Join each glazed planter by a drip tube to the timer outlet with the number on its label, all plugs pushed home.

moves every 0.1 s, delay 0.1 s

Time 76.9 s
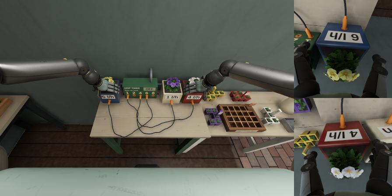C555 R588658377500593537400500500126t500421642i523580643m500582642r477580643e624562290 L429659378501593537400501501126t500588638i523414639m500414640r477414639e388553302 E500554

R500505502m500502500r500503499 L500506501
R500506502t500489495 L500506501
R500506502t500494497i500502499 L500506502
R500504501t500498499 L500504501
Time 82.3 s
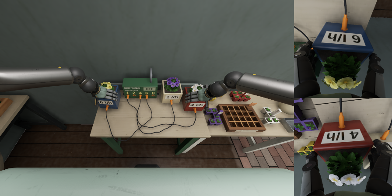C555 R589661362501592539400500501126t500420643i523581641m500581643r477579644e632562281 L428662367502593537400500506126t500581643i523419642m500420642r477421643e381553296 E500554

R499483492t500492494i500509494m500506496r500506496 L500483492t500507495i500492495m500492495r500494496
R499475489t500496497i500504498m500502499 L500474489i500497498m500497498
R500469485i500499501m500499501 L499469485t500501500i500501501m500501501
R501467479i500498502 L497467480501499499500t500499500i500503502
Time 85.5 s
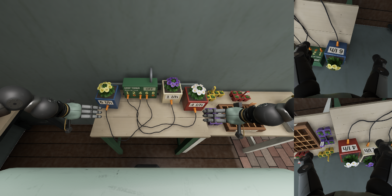C555 R600641317493591541400491501126t500412637i523586639m500586639r477586639e647553229 L416641323509591540400509501126t500587637i523414639m500414639r477414639e356553248 E500554

done
